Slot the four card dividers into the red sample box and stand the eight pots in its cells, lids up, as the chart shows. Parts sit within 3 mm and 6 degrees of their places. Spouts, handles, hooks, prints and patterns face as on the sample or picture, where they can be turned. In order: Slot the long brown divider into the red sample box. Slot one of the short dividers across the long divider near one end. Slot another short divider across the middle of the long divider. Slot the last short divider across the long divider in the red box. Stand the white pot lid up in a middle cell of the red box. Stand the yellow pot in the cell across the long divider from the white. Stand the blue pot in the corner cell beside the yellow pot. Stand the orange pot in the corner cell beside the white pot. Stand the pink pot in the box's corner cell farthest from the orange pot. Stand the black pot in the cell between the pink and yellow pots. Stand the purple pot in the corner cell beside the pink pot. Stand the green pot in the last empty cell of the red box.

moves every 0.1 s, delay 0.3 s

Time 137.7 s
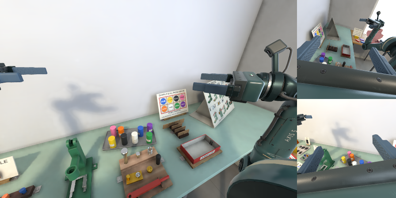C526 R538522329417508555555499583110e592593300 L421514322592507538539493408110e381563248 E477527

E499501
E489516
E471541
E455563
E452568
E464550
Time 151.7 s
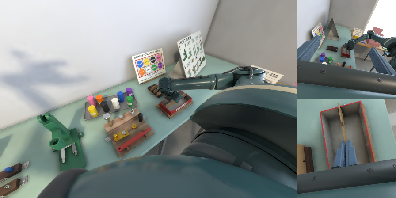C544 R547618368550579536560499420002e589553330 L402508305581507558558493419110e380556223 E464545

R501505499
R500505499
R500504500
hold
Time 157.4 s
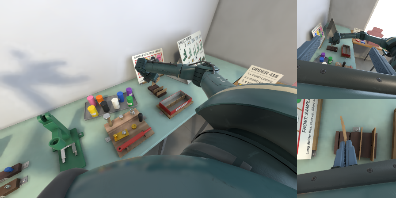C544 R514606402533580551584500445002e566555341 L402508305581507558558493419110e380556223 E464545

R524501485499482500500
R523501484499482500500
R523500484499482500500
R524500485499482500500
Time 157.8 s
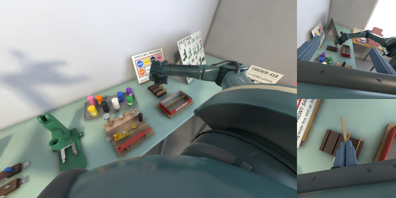C544 R524606396520580557594500467002e581551336 L402508305581507558558493419110e380556223 E464545

R524500485499481500500
R523500484499482500500
R523500484499482500500
R524501484499482500500
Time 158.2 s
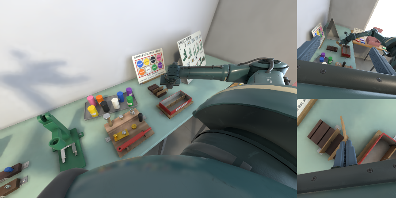C544 R536606388501581559600500499002e601541321 L402508305581507558558493419110e380556223 E464545

R524501483499482500500
R523501483499481500500e515481470
R523501483499481500500
R521502485499482500500
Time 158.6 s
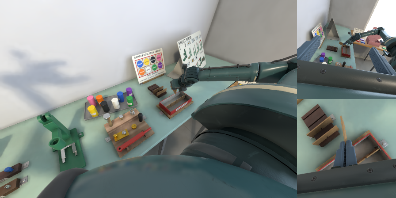C544 R546606381485582556596500526002e611531308 L402508305581507558558493419110e380556223 E464545

R518504487499484499500
R511505492500488500500
R504506497500492500500
R501504499
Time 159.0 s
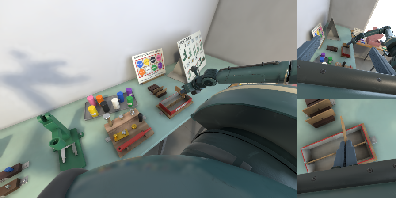C544 R556607374470582548586501552002e614522298 L402508305581507558558493419110e380556223 E464545

hold
hold
R500501500
R499502500
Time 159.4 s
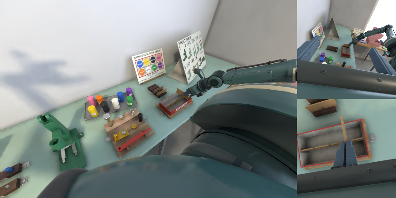C544 R558609372466582545580501560002e614521298 L402508305581507558558493419110e380556223 E464545

R499504499500500499500
R499505499
R499504500
R499503501
R499502501
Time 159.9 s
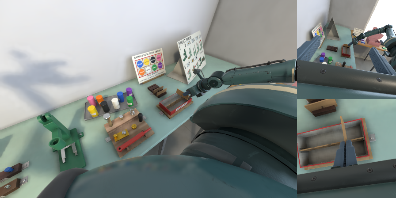C544 R558610372466583545580500560002e614522298 L402508305581507558558493419110e380556223 E464545

R500502501501500501500
R501503500503500502500
R501503499503500502500
R500503499502500502500
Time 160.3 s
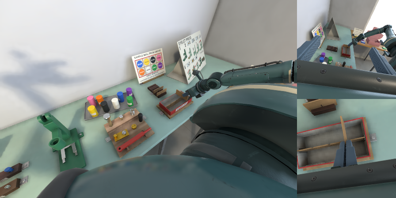C544 R557611372466583545580500560002e614523299 L402508305581507558558493419110e380556223 E464545

R500505499
R500506499501500501500
R500508499
R500509499
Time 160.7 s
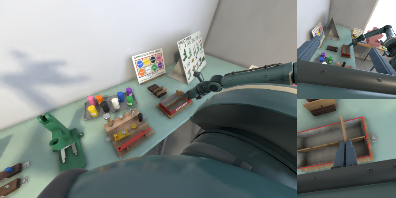C544 R558613372464580548580500560002e614523299 L402508305581507558558493419110e380556223 E464545

R500510499
R500511499
R500501501500500500500
R500498500499500499500
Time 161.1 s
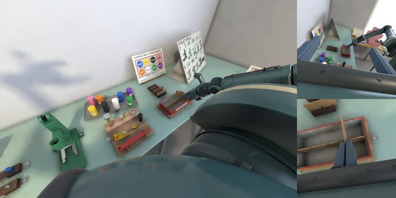C544 R558614372463578550580500560002e614524299 L402508305581507558558493419110e380556224 E464545

hold
hold
hold
hold
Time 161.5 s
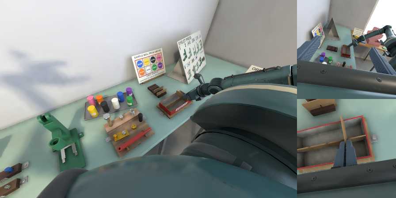C544 R557614372463579549580500560002e614523299 L402508305581507558558493419110e380556223 E464545

hold
R500502500499500500500
R500505500
R500506500
R500507499
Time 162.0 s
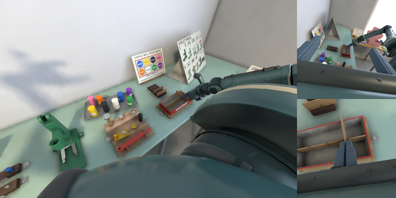C544 R558614372463579549580500560002e614524299 L402508305581507558558493419110e380556223 E464545

R500509499
R500512499
R500513499
R500514499
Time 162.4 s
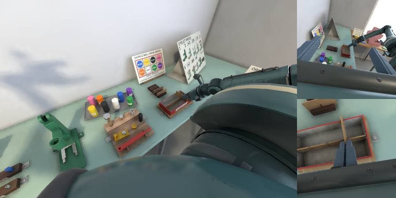C544 R558615372463578550580500560002e614524300 L402508305581507558558493419110e380556224 E464545

R500514499
R500514499
R500514499
R500516500
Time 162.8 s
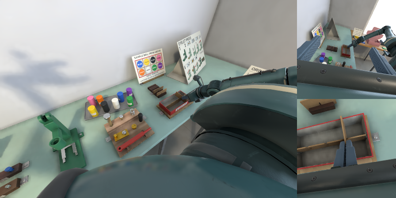C544 R558617372462578550580500560002e614526301 L402508305581507558558493419110e380556224 E464545

R500518500496500498500
R500502502499500500500
hold
hold
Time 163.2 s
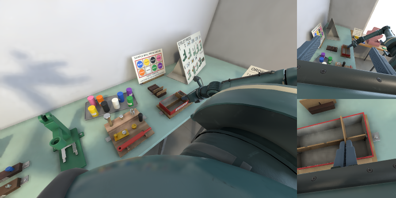C544 R558618373462577551580500560002e614527301 L402508305581507558558493419110e380557224 E464545

hold
hold
hold
R499502501
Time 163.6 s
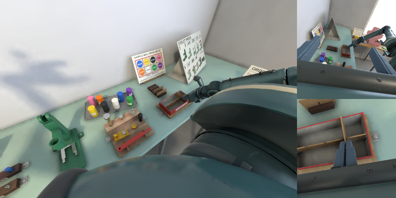C544 R558618372462577551580500560002e614526301 L402508305581507558558493419110e380556224 E464545

R499504501
R499507501
R499509501
R499511501499500499500
R499513501498500499500
R499516501
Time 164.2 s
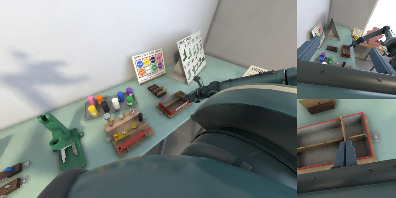C544 R558618372462577551580500560002e614526301 L402508305581507558558493419110e380556224 E464545

R499518501497500498500
R499520501
R499515501
R499515501497500499500
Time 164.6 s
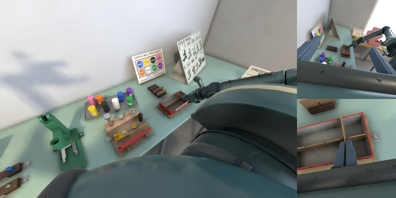C544 R558619373461576552580500560002e614527301 L402508305581507558558493419110e380557224 E464545

R500501501500500500500
hold
hold
hold
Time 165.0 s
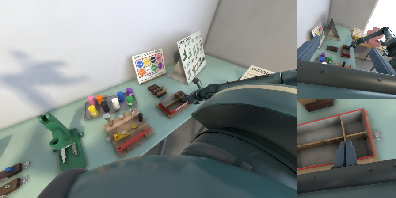C544 R558621372462577551580499560002e614529301 L402508305581507558558493419110e380556224 E464545

hold
R500501501500500500514
hold
hold
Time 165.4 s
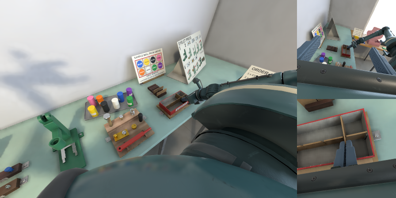C544 R558621372462577551580500560002e614529301 L402508305581507558558493419110e380556223 E464545

hold
R500498500
R500492500499500500500
R499487502
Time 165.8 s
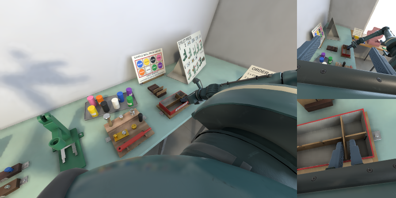C544 R558621372462577551580500560016e614529301 L402508305581507558558493419110e380556223 E464545

R494485507498500499500
R491488511
R490495512498500499500
R492499510
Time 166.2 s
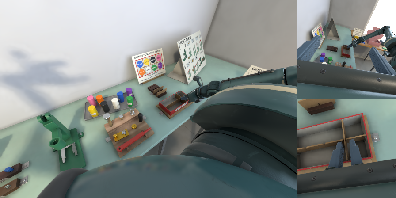C544 R557616374463578550580500560016e613524302 L402508305581507558558493419110e380556223 E464545

R496500505
hold
hold
R500500500500500500484
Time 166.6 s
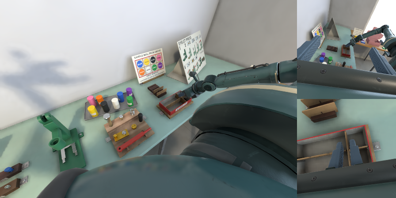C544 R553615377463579548580500560016e611525305 L402508305581507558558493419110e380556223 E464545

hold
hold
hold
hold
hold
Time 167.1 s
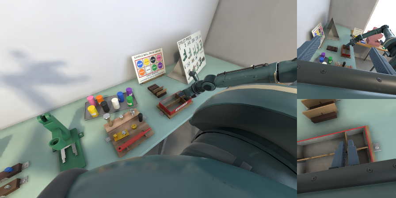C544 R553615378463579549580500560000e611525305 L402508305581507558558493419110e380556223 E464545

R500501500
R500504500
R500505500
R500505500
R500505500
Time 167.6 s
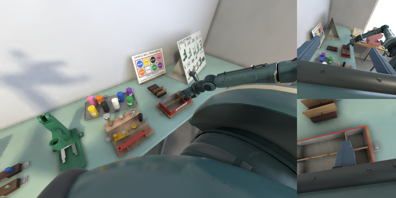C544 R553615378463579549580500560000e611525305 L402508305581507558558493419110e380556223 E464545

R500508499
R501510499
R501512499499500500500
R501514499
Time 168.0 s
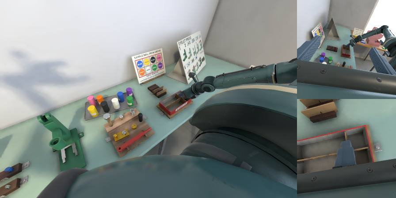C544 R553616378463579550580500560000e611527306 L402508305581507558558493419110e380556224 E464545

R501515499
R501517499
hold
hold
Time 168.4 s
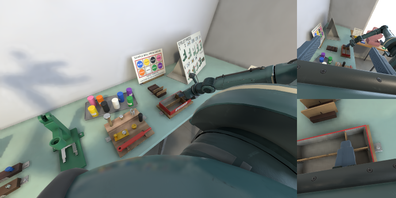C544 R553617378462578551580500560000e611527307 L402508305581507558558493419110e380557224 E464545

R501511499
R501504499496501499500
R502494500497504499500
R502483500499507499500e504498491
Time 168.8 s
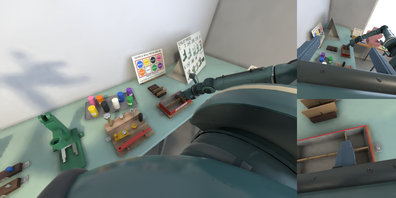C544 R553617379462577551580500560000e611527307 L402508305581507558558493419110e380557224 E464545

R500477501500511500500e507500487
R499481502499515500516
R494489505500518500500
R488495508500518500500
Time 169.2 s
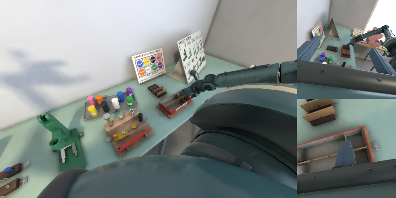C544 R554612378467579552585501553000e612526304 L402508305581507558558493419110e380556223 E464545

R485499510500518500500
R484501510500518500500
R483502510500518500500
R483502509500518500500
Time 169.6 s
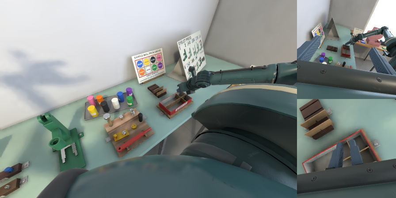C544 R550608380482579558596501529016e612529304 L402508305581507558558493419110e380556223 E464545

R484501509500518500500
R484501509500518500500
R483502509500518500500
R483502508500517500500
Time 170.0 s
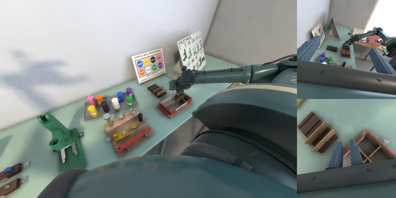C544 R543608384498579561600500502016e606537315 L402508305581507558558493419110e380556223 E464545

R484502508500517500500
R484502508500518500500
R483502508500518500500
R483502507500517500500e467510519
